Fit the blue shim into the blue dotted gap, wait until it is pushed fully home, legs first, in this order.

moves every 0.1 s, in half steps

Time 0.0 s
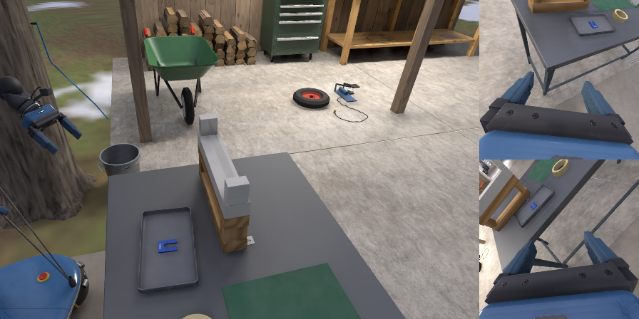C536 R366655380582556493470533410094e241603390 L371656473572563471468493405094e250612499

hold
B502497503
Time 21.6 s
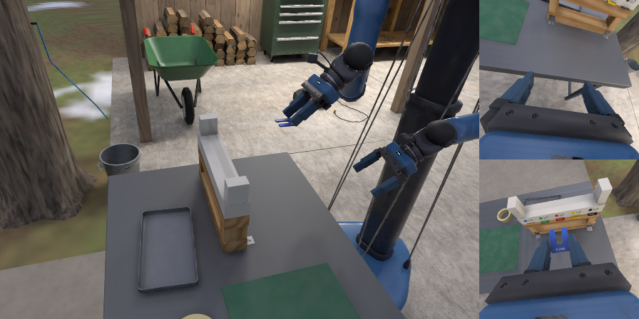C536 R537615451429567478471500596037e601622526 L593656436423563488479493598094e711612476

B503507493
hold
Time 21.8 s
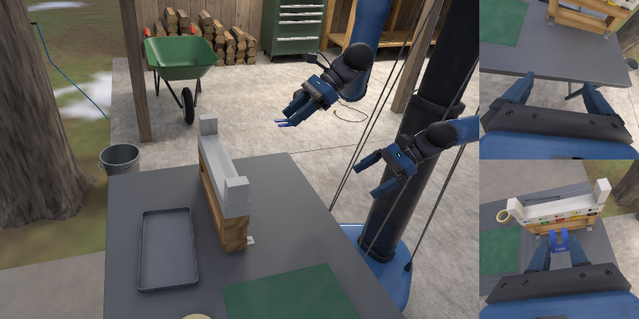C536 R536615451429567479472500596037e602622524 L593656435423563489480493598094e711612474

hold
hold
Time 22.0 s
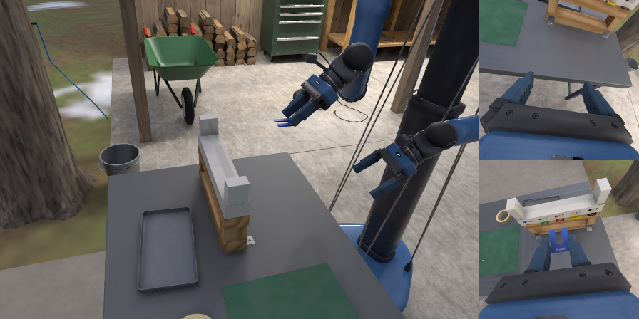C536 R536615452429567479472500596037e602622524 L593656436423563489480493598094e711612474

hold
hold
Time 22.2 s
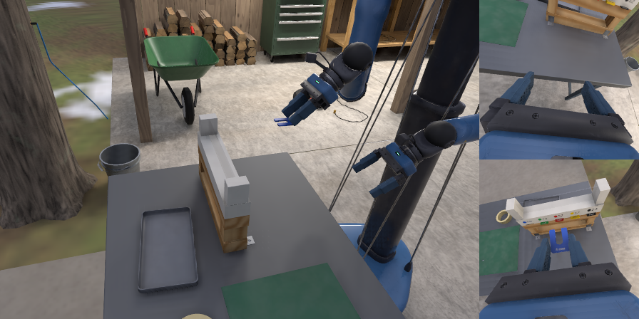C536 R536615452429567479472500596037e602622525 L593656436423563489480493598094e711612474

hold
hold
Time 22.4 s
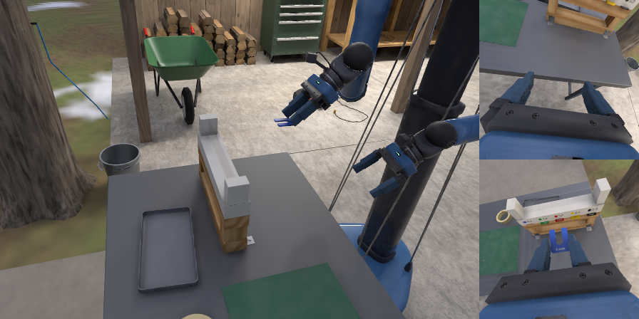C536 R536615452429567479472500596037e602622525 L593656436423563489480493598094e711612474

hold
hold
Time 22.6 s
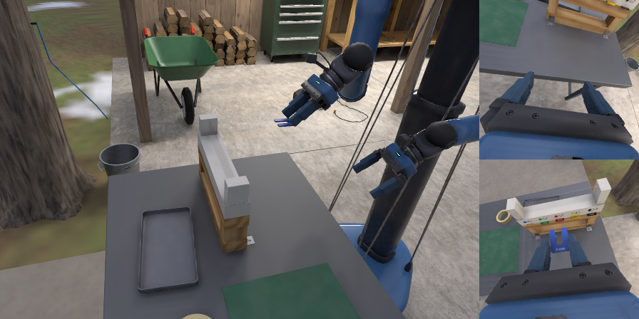C536 R536615451429567479472500596037e602622524 L593656436423563489480493598094e711612474

R497506492
R495516479499500502500
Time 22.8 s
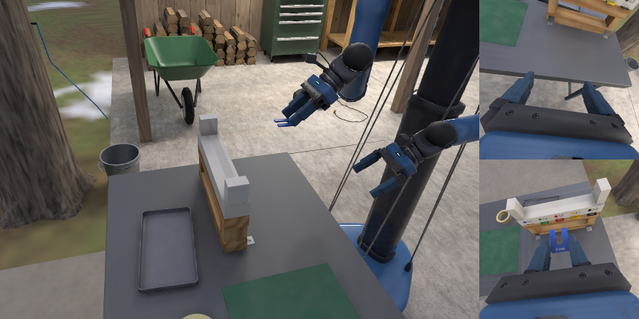C536 R536616451429567479472500596037e602622524 L593656436423563489480493598094e711612474

R492530462498500504500
R488542444499500506500
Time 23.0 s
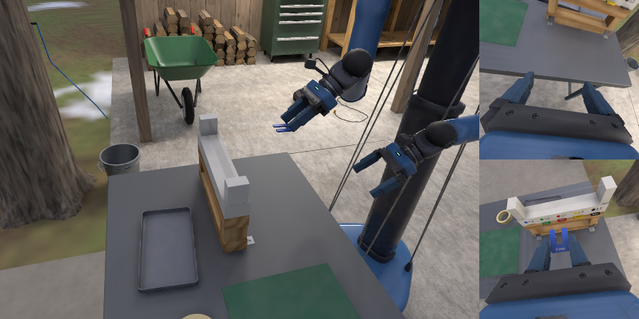C536 R535618449428567479472500596037e602622523 L593656436423563489480493598094e711612474

R484552431499500506500
R483560424497500505500
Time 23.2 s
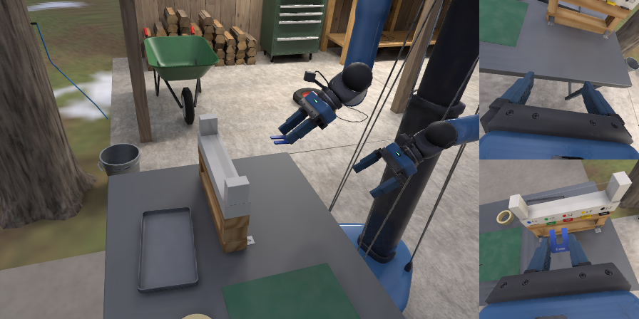C536 R533625440426564479472499596037e601621520 L593656436423563489480493598094e711612474

R482564421496498507500
R482562421498498508500
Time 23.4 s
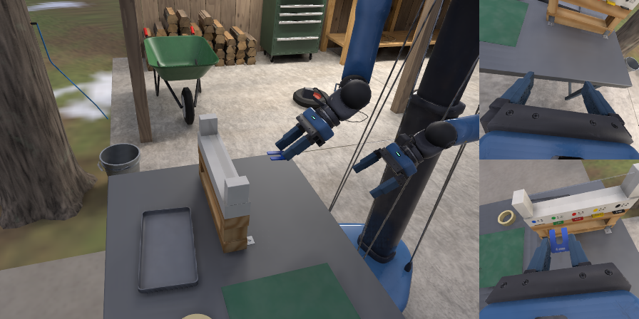C536 R531632431425562478472500596037e600619516 L593656436423563489480493598094e711612474

R482560426496498507500
R480558429497498505500
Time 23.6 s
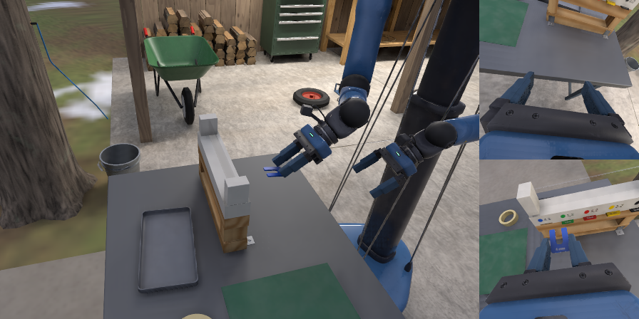C536 R528639422423560478472500596037e599617510 L593656436423563489480493598094e711612474

R476552442498500504500
R471544456498500504500
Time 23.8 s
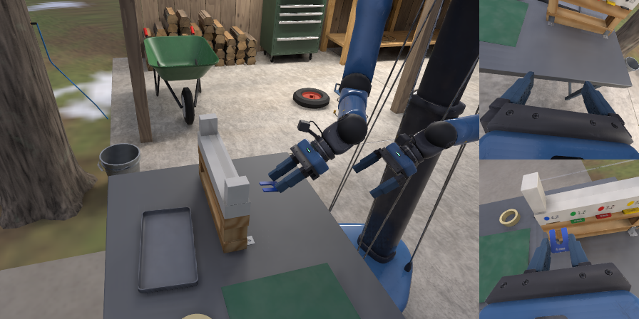C536 R526645416422559478472499596037e597614505 L593656436423563489480493598094e711612474

R469534473
R472524485
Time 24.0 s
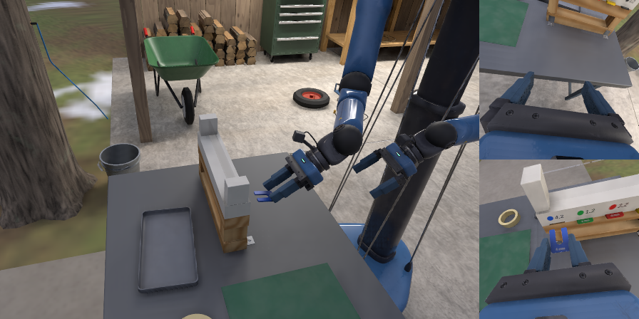C536 R522649412422558478472499596037e595611501 L593656436423563489480493598094e711612474

R479514493
R486510497
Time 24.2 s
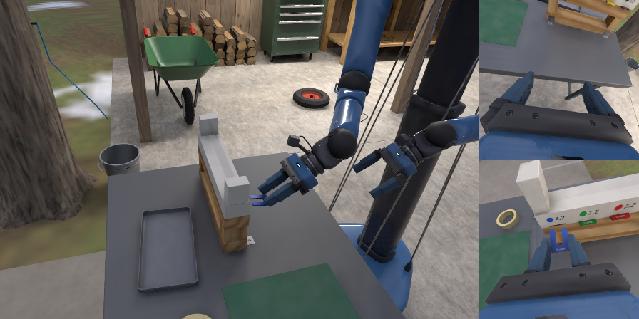C536 R520651411422558477472500596037e593610500 L593656436423563489480493598094e711612474

hold
hold
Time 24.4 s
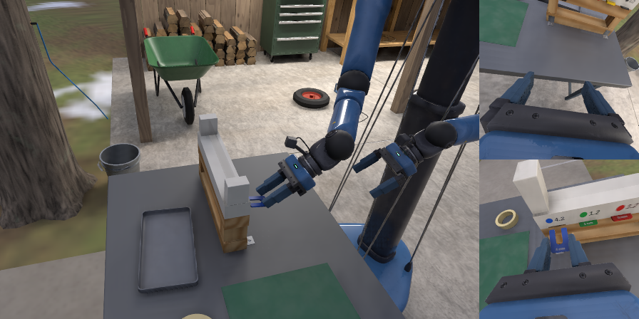C536 R519652411422558477472500596037e593610499 L593656436423563489480493598094e711612474

hold
hold
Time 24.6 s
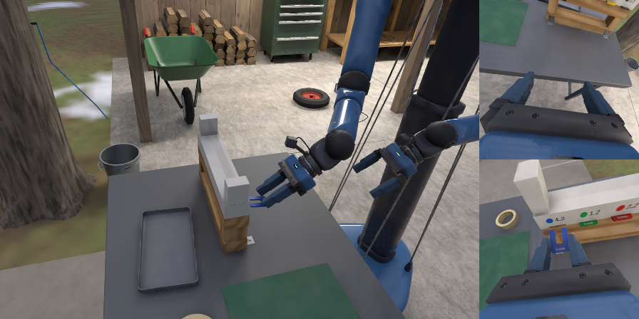C536 R519652411422558477472500596037e593610499 L593656436423563489480493598094e711612474

R493500496
R486500493499500502500
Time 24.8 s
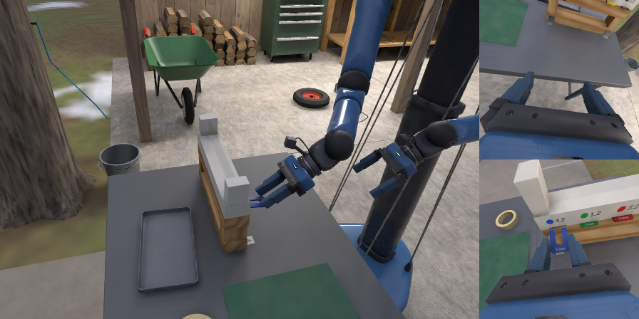C536 R518652411421557477472500596037e593609499 L593656436423563489480493598094e711612474

R487502495
R492502498
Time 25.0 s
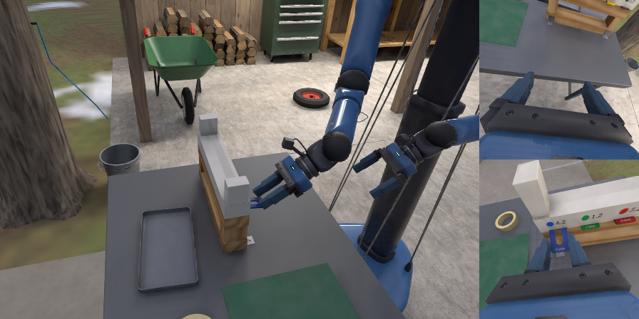C536 R516652410421557477472500596037e592609498 L593656436423563489480493598094e711612474

R495500497
R498500499
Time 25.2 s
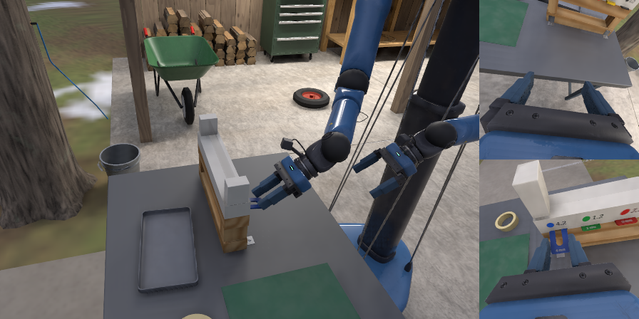C536 R516652410421557477472500596037e591608497 L593656436423563489480493598094e711612474

R500502500
R500504500
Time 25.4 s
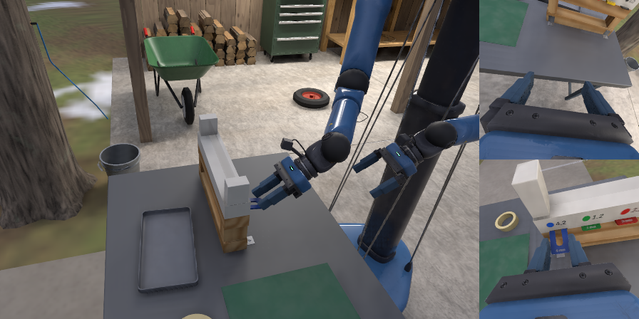C536 R516652410421557477472500596037e591608497 L593656436423563489480493598094e711612474

R498504499
R498506499501500498500
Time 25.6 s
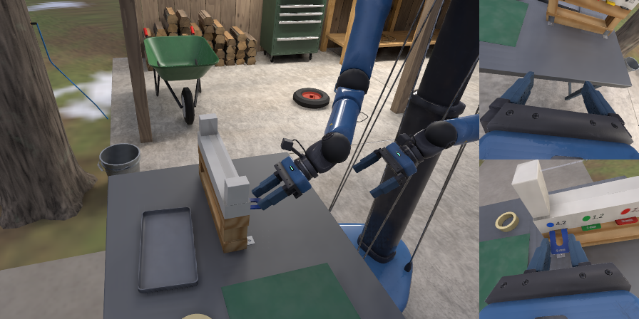C536 R516652410421557477472500596037e591608497 L593656436423563489480493598094e711612474

R497502501502500492500
R496500500506500485500
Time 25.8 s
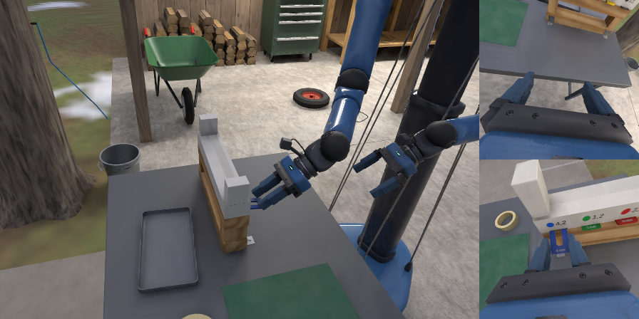C536 R516652410422558477472500596037e591608497 L593656436423563489480493598094e711612474

R494496499507502481500
R494494499505500482500
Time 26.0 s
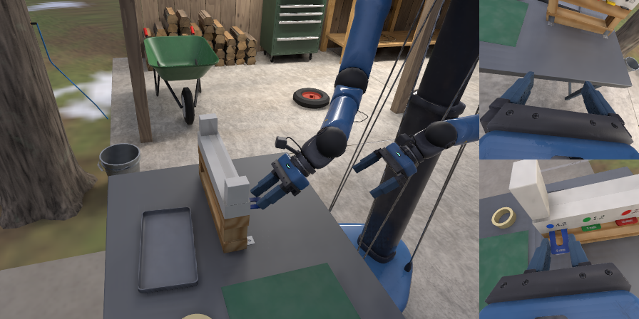C536 R515652410427566479472500596037e589606496 L593656436423563489480493598094e711612474

R492494498503500486500
R490494497503500490500
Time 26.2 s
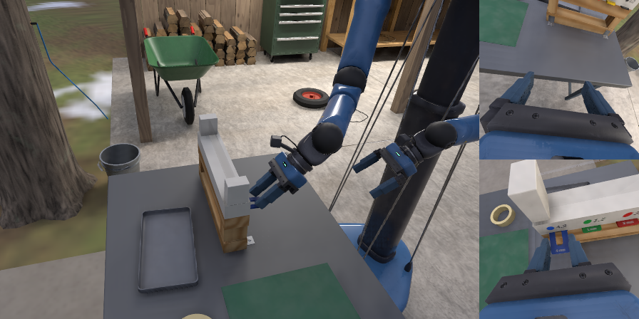C536 R514651410431570480472500596037e588605495 L593656436423563489480493598094e711612474

hold
R498496499500500500500
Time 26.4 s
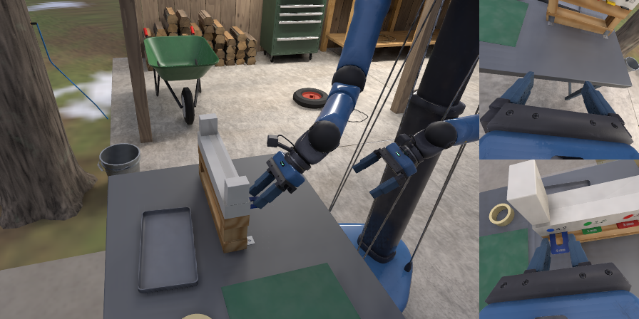C536 R514651409432571480472500596037e587604494 L593656436423563489480493598094e711612474

hold
hold
R495496497
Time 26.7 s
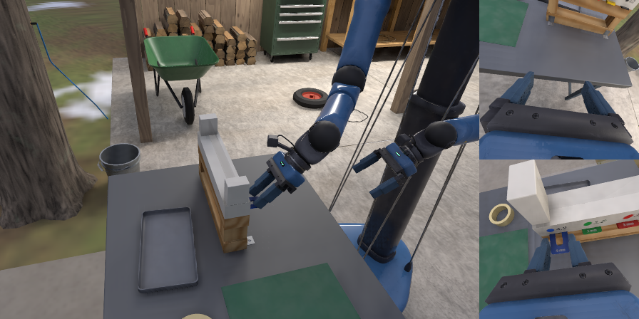C536 R514651409432571480472500596037e587604494 L593656436423563489480493598094e711612474

R490496497
R488498496
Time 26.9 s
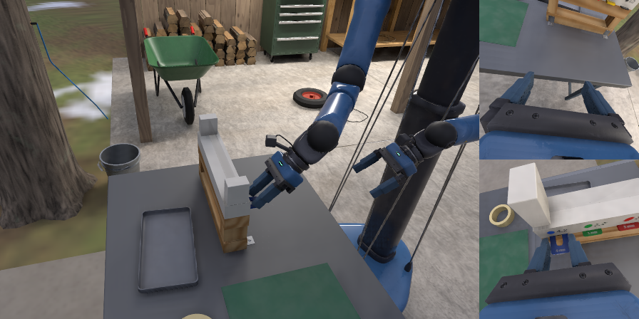C536 R512651409432571480472500596037e586603493 L593656436423563489480493598094e711612474

R490498497499500502514
R494498499500500500510
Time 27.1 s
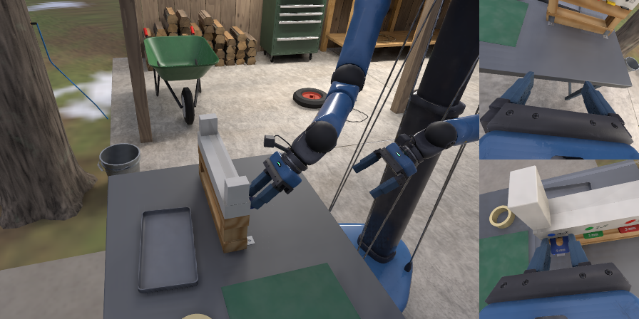C536 R511651409432571480472500596037e585603492 L593656436423563489480493598094e711612474

hold
hold
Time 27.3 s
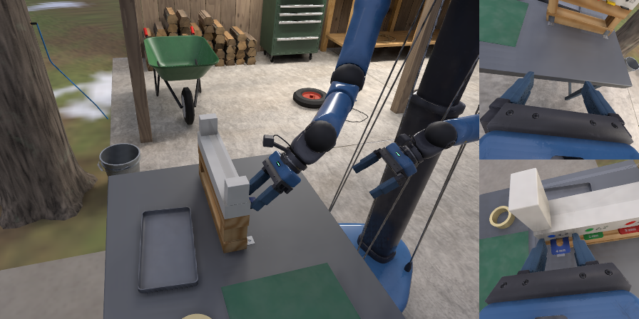C536 R511651409432571480472500596051e585602492 L593656436423563489480493598094e711612474

R504502502498500504500
R513508505496500516500
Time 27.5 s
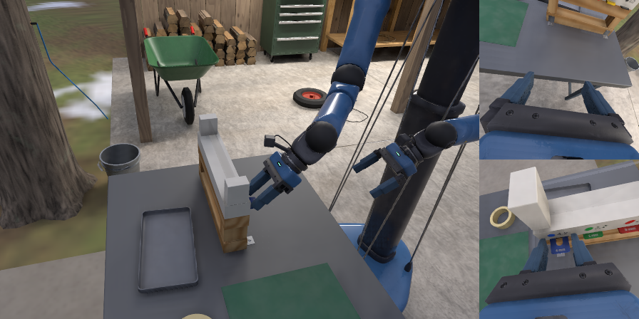C536 R512651409430569480472500596047e585603493 L593656436423563489480493598094e711612474

R521512507493500526500
R527512509491500531500
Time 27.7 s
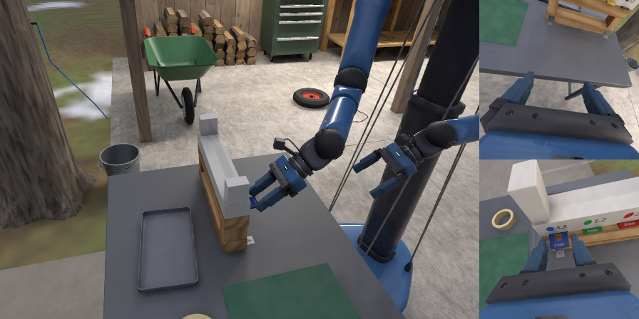C536 R514653410423560478472500596047e589606495 L593656436423563489480493598094e711612474

R527510509491500531500
R518506505493500519500
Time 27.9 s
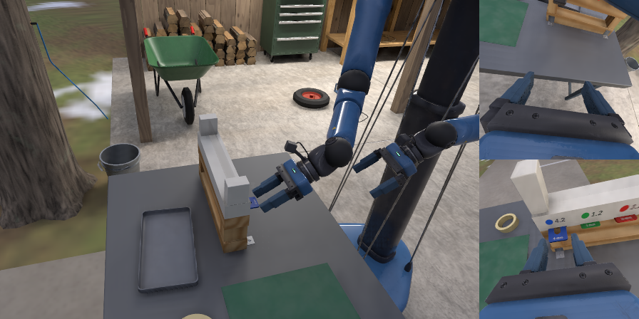C536 R517654410417551476472500596047e592609498 L593656436423563489480493598094e711612474

R506502501497500505500
hold
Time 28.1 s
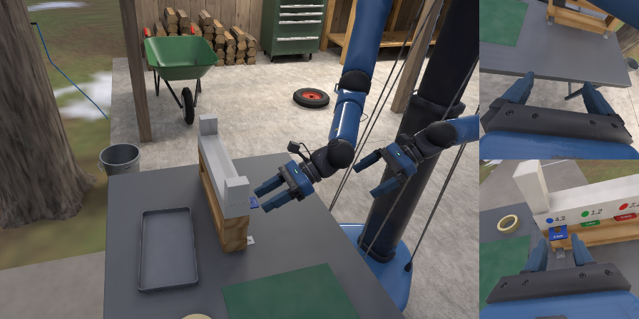C536 R518654411417550476472500596047e593609498 L593656436423563489480493598094e711612474

R498500499500500500473
hold
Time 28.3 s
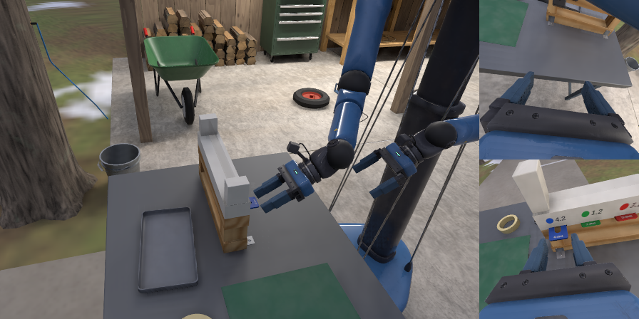C536 R517654410417550476472500596047e593609498 L593656436423563489480493598094e711612474

hold
hold
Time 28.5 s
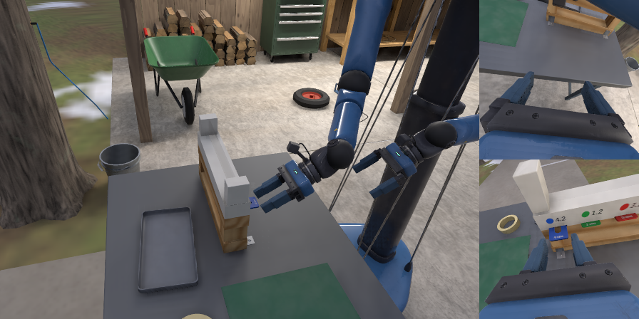C536 R517654410417550476472500596040e593609498 L593656436423563489480493598094e711612474

hold
hold
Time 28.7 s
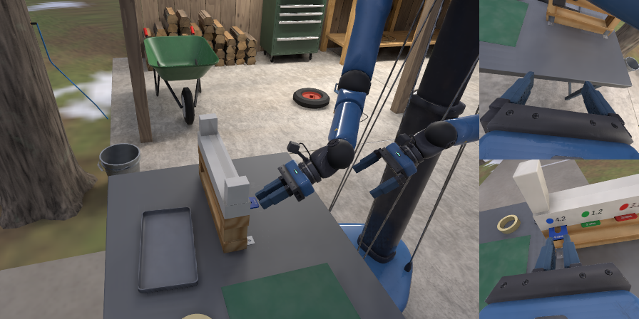C536 R517654410417550476472500596020e593609498 L593656436423563489480493598094e711612474

hold
R492500498
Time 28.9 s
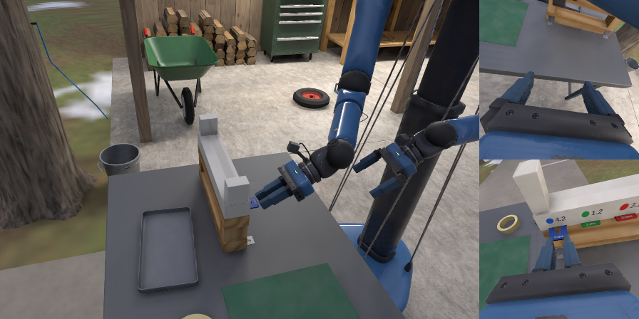C536 R517654410417550476472500596020e593609498 L593656436423563489480493598094e711612474

R484500496
R482500495
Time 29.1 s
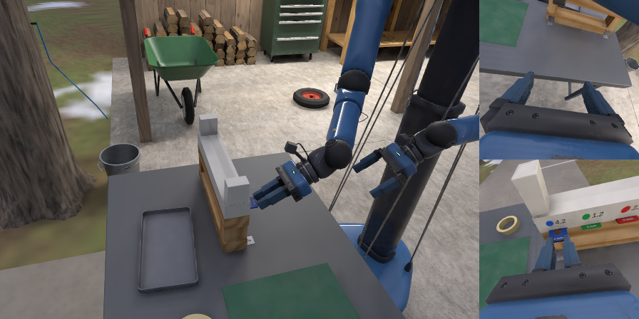C536 R515653410417550476472500596020e592608498 L593656436423563489480493598094e711612474

R482500495
R482502495
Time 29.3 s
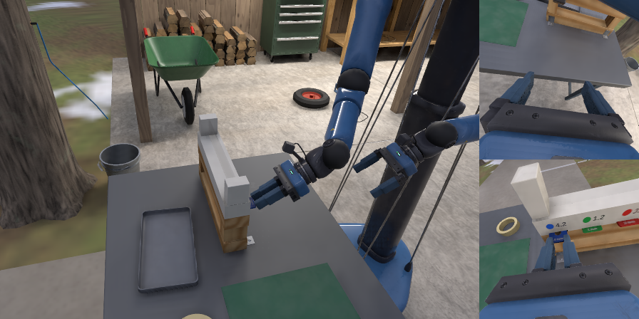C536 R514653409417550476472500596020e591608497 L593656436423563489480493598094e711612474

R483504494
R487504495
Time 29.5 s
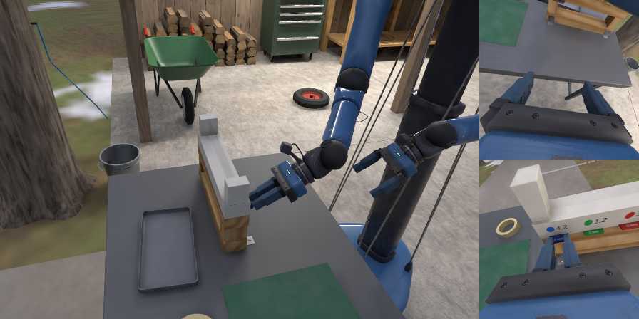C536 R512653409417550476472500596020e590607496 L593656436423563489480493598094e711612474

R488504498
hold
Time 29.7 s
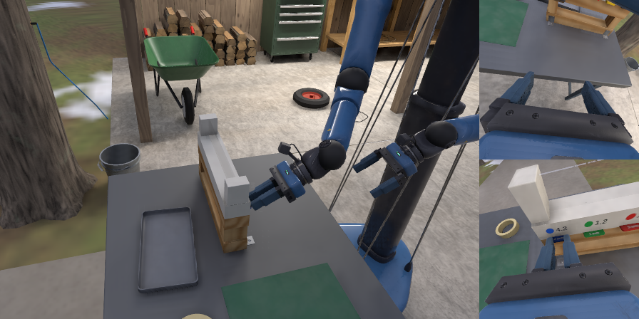C536 R512653409417550476472500596020e590606495 L593656436423563489480493598094e711612474

R495502497
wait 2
R502500501500500500503
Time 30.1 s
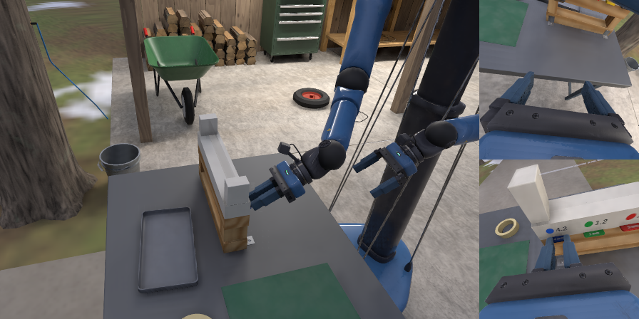C536 R512653409417550476472500596020e590606495 L593656436423563489480493598094e711612474

R510498503501500498527
R528490508502500496500
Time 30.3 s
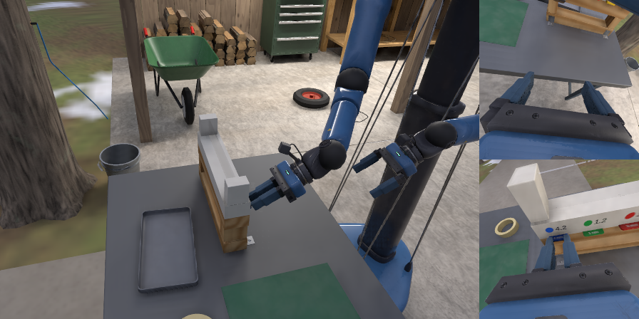C536 R512654409417551476472500596020e590607496 L593656436423563489480493598094e711612474

R544478511501500494540
R556466518505500487540
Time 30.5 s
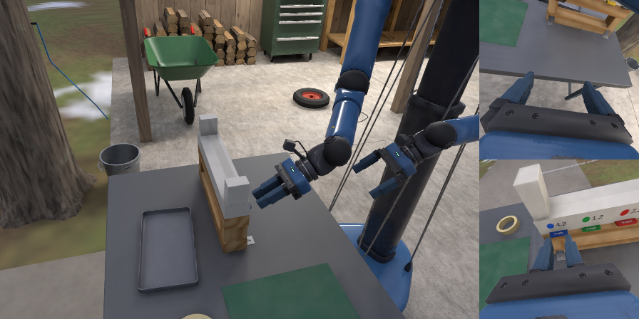C536 R517652410418553476472500596032e593609498 L592656436423563489480493598094e711612474

R560458520507500481538
R557458516506500480500
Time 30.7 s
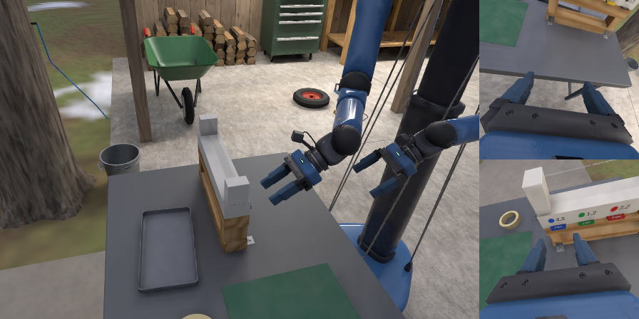C536 R522648412421557477472500596054e595611501 L593656436423563489480493598094e711612474

R549462514506500480500
R533472510506500485500
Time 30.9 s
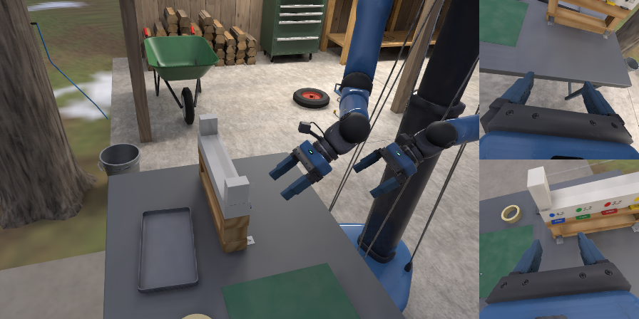C536 R530642414427565479472500596070e597612502 L593656436423563489480493598094e711612474

R521484507503500490500
R512492502
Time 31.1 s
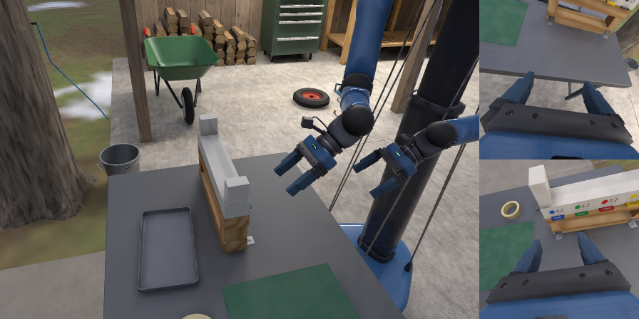C536 R532641415430568479472500596070e597613502 L593656436423563489480493598094e711612474

hold
R500498500
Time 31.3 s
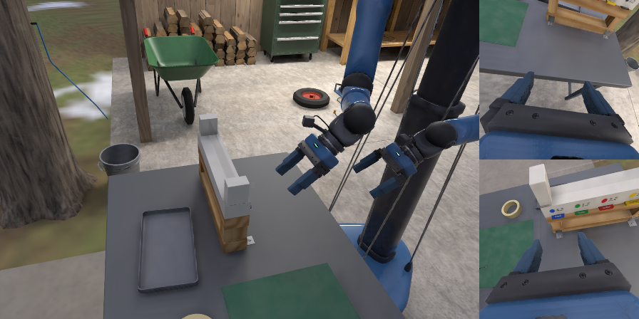C536 R533640415430568479472500596070e597612502 L593656436423563489480493598094e711612474

hold
hold
hold
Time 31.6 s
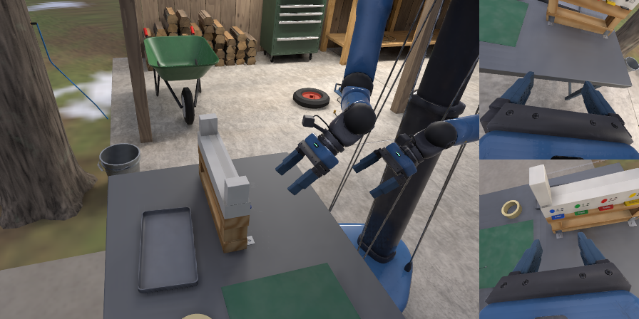C536 R532640415430568479472500596070e597612502 L593656436423563489480493598094e711612474

R497500501
hold
